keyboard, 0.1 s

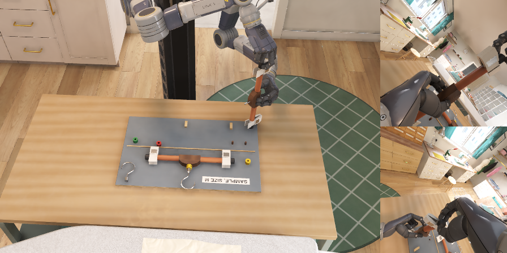R 244 920 1073, -1 100 0, 62 1 -78, 13, tips 14 33 124, 24 59 124, 6 63 124, -10 42 57, -22 41 51. L 243 1093 1069, -75 0 -66, -66 1 75, 16, tips 15 -31 124, 23 -62 125, 5 -61 125, -10 -43 55, -22 -42 50. Base. Camera 1266, 0 76 65, 100 0 0

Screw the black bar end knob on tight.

R> d1 e9 x13 L> d1 w1 q5 x14
